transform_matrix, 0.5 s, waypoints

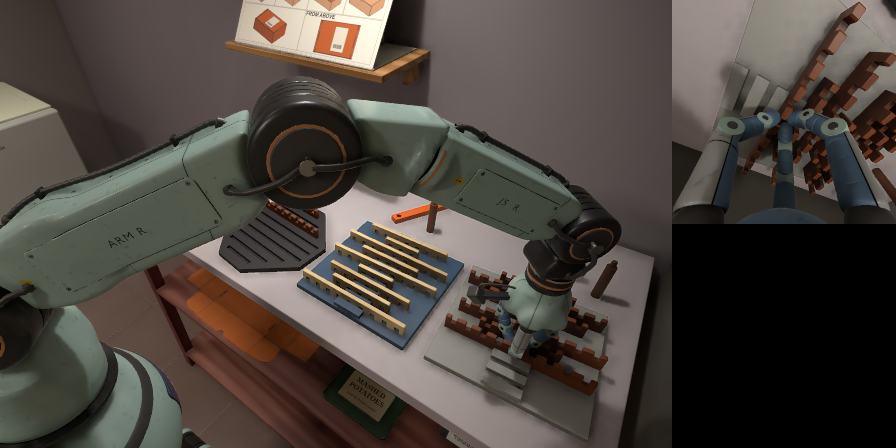R 454 -468 896, 0 1 -100, 100 6 0, 7, tips 0 -14 147, 11 6 146, -6 5 147. Camera -14 -469 1455, 61 48 -63, 60 -80 -3
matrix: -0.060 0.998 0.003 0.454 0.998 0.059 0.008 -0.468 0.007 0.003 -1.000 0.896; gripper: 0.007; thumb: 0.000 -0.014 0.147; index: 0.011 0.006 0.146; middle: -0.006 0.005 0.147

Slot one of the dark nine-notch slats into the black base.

matrix: -0.058 0.998 0.003 0.455 0.998 0.058 0.007 -0.452 0.007 0.003 -1.000 0.926; gripper: 0.000; thumb: 0.000 -0.003 0.141; index: 0.001 0.000 0.140; middle: 0.003 -0.003 0.139
